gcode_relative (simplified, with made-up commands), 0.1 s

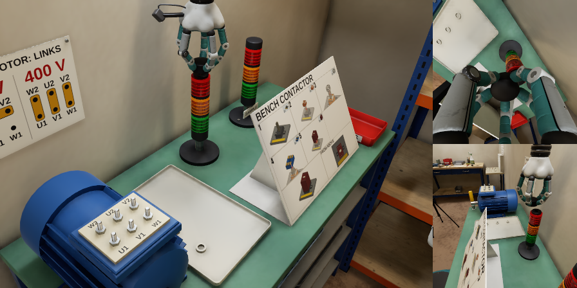R 762 10 312, -1 0 -100, -8 -100 0, 41, tips 0 -27 146, 26 -8 146, 17 23 146, -17 24 146, -27 -8 145. Camera 191 695 737, 48 -64 -61, -78 -62 4

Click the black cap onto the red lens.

G91 G1 X4.0 Y-3.9 Z-1.9 A0.0 B0.0 C0.0 S26.2
